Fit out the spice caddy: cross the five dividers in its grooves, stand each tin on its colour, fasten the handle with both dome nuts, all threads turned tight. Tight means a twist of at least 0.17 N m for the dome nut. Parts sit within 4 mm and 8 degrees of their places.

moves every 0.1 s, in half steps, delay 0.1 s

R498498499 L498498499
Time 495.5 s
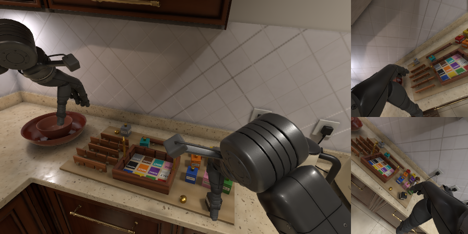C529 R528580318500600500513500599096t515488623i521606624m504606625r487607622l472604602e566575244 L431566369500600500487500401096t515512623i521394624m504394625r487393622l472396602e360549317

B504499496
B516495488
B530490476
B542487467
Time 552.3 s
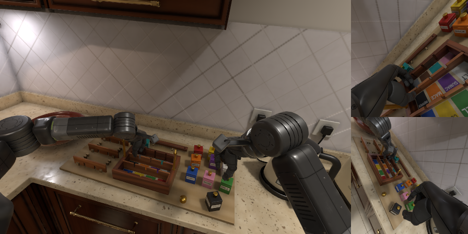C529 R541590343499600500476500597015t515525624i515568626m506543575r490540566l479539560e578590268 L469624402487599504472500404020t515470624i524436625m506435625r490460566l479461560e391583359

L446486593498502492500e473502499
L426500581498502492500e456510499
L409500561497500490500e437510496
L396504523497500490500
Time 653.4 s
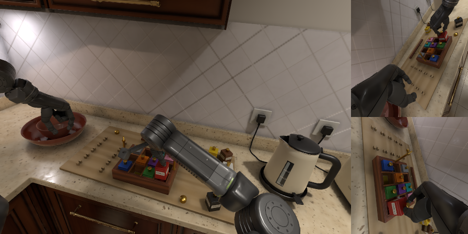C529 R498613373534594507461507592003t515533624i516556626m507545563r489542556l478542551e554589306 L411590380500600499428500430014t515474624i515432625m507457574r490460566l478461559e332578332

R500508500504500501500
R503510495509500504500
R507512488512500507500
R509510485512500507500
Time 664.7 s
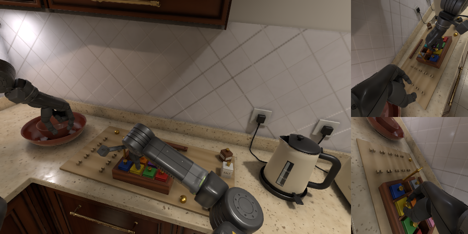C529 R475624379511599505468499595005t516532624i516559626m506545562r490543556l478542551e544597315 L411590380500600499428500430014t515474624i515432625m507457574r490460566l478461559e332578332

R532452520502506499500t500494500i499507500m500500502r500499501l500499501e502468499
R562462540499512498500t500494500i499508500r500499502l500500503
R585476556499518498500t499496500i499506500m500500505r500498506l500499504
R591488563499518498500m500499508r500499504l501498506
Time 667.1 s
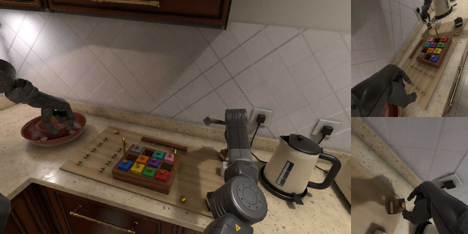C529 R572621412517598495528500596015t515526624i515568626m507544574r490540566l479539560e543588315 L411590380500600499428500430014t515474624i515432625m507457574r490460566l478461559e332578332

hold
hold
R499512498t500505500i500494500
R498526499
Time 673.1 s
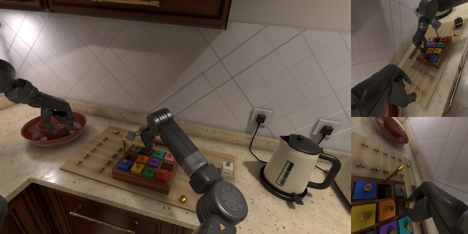C529 R482624403511599511442497581002t517533624i516557626m507545563r490543556l478542551e537598319 L411590380500600499428500430014t515474624i515432625m507457574r490460566l478461559e332578332

hold
hold
hold
hold
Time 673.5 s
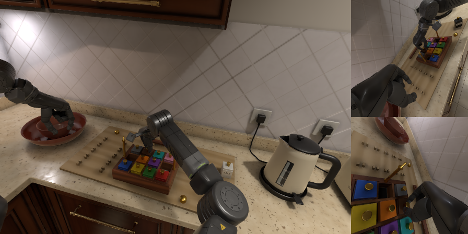C529 R481624403511599511442498581002t516533624i516556626m507545563r490543556l478542551e537597319 L411590380500600499428500430014t515474624i515432625m507457574r490460566l478461559e332578332

R503496497
hold
hold
hold
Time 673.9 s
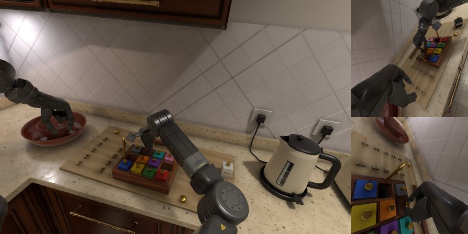C529 R482624403511599511442497581002t516533624i516557626m507545563r490543556l478542551e537597319 L411590380500600499428500430014t515474624i515432625m507457574r490460566l478461559e332578332

R501496498t500507498i501492498
R501494498t500499500i500499500
R501492498i500501500
R501490498t500499500i500501500
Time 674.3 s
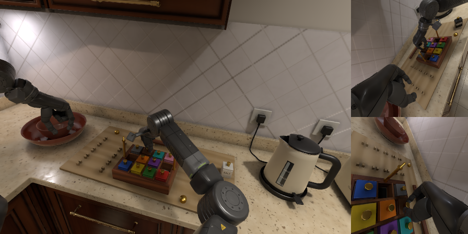C529 R482623403511599511442497581005t516531625i516558626m507545563r490543556l478542551e537597319 L411590380500600499428500430014t515474624i515432625m507457574r490460566l478461559e332578332

R501474498t500499500i500502500
R504454493t500498500i499503500
R512432476499500502500t500492500i499510499m500498503r500499504l500499503
R527424454497500503500t499494500i499509499m500498505r500499503
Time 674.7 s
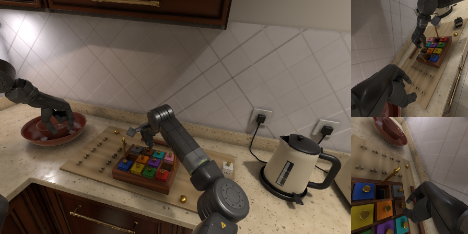C529 R482615402511599511442497581009t516529625i515562626m507544563r490543556l478542551e537593319 L411590380500600499428500430014t515474624i515432625m507457574r490460566l478461559e332578332

R546442430493502506500t500497500i500506499m500499507r500498507l501498506
R557470411492502508500t499501500r500499504l500499503
R568494404490500511500e581514439
R574498404490500511500m500500502r500500502l500500502e583516429
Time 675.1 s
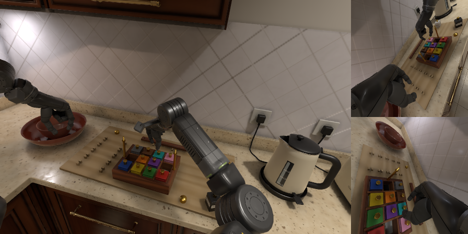C529 R493608386506600507443498582015t515526625i515568625m507543570r490541562l478540556e551593310 L411590380500600499428500430014t515474624i515432625m507457574r490460566l478461559e332578332

R579500409490500511500m500500502e577516424
R583500414490500511500r500500502
R589500421488500511500m499500502r500500502l500500502
R595500430488502511500m499500502
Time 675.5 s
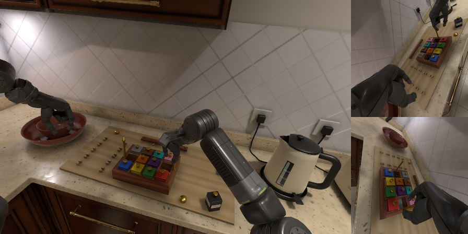C529 R509608369498600501443498582014t515526625i515568625m507543572r490541564l478540558e565596294 L411590380500600499428500430014t515474624i515432625m507457574r490460566l478461559e332578332

R601500436490502511500m500500502l501500501
R605500444490500511500r500499501
R609502451490500511500
R607508458490500511500
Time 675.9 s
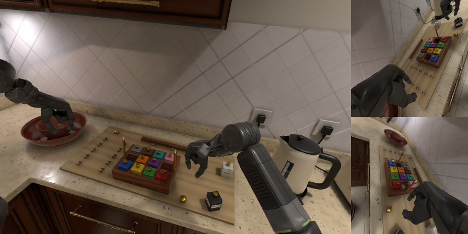C529 R529608357490599495444499583014t515526625i515568625m507543574r490540566l479540559e574599278 L411590380500600499428500430014t515474624i515432625m507457574r490460566l478461559e332578332

R596532464492500508500e520510443
R575554472493500506500e517512446
R545562482e510518460
R519552493e505518478
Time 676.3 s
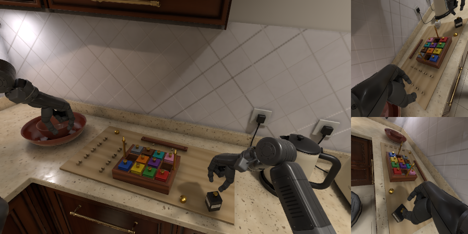C529 R545617351486598490444500583014t515526625i515568625m507543574r490540566l479540559e577601268 L411590380500600499428500430014t515474624i515432625m507457574r490460566l478461559e332578332

R502528499
hold
R498498499500500500500
hold
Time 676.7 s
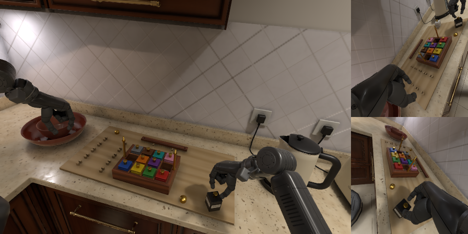C529 R546621351486598490444500583014t515526625i515568625m507543574r490540566l479540559e577603267 L411590380500600499428500430014t515474624i515432625m507457574r490460566l478461559e332578332

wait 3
R498498499
hold
R498498499
hold
hold
R496514501t500506500i500496500
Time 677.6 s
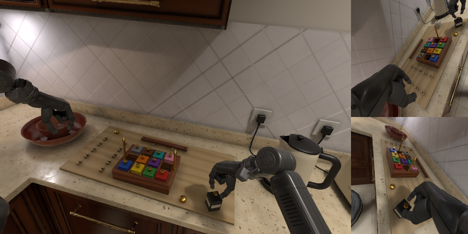C529 R545621351486598490444500583014t515526625i515568625m507543574r490540566l479540559e577603267 L411590380500600499428500430014t515474624i515432625m507457574r490460566l478461559e332578332

R495528503
R497528503i500496500
R500516500t500505500i500496500
R499506498t500505500i500496500
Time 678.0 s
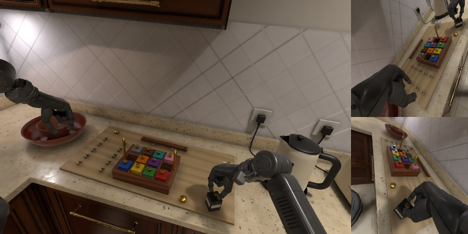C529 R545626352486598490444500583007t515532625i515564625m507543574r490540566l479540559e577605266 L411590380500600499428500430014t515474624i515432625m507457574r490460566l478461559e332578332

Rt500505500i500496500
Rt500500499i500496500
hold
Rt501508498i501495499
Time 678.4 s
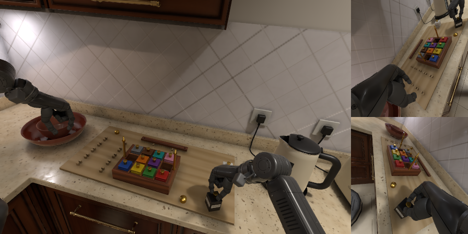C529 R545626352486599490444500583003t515533625i515560626m507543574r490540566l479540559e577605266 L411590380500600500428500430014t515474624i515432625m507457574r490460566l478461559e332578332

R499496498t501514497i501491497m500500497r500500497l500500498
R499478498t502518495i502488495
R498454499i502487495m500500497r500500497l500500497
R484424502500502500500i503486495m500500497r500500497
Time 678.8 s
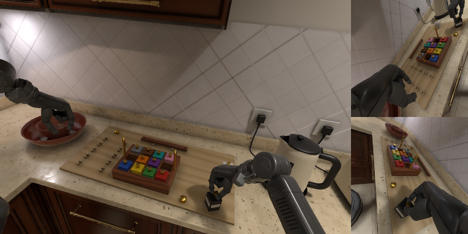C529 R545624352486598490444500583000t515536624i516560625m507543571r490540564l479540557e577604267 L411590380500600499428500430014t515474624i515432625m507457574r490460566l478461559e332578332

R464412505500506500500m500500497r500500497l501501498
R434422509500510500500i502486495m500500497r500500497l501501498
R410446513500514500500m500500497r500500497l500501498e488476540
R397468517500516500500e484480543
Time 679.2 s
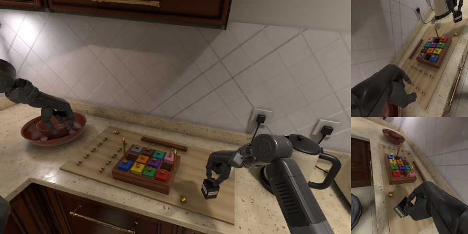C529 R536609354485598491448500586000t515537624i516560625m507543568r490540560l479541555e575599275 L411590380500600499428500430014t515474624i515432625m507457574r490460566l478461559e332578332

R392478520500516500500m500500497r500501497l500500498
R391484525500516500500
R392486530500516500500m500500497l500501498
R396486538502518499500
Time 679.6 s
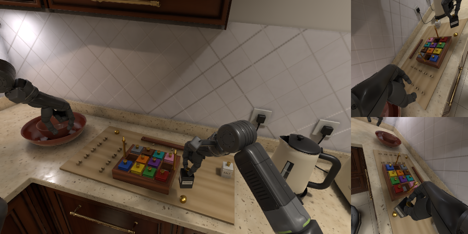C529 R514605358485598492458501591000t515537624i516560625m507543565r491541557l479541552e570596287 L411590380500600499428500430014t515474624i515432625m507457574r490460566l478461559e332578332

R398488543502518501500m500501498r499501499
R402490551502518501500
R407492555500518500500e440474572
R411492563500518500500m500501500r500502499l500500499
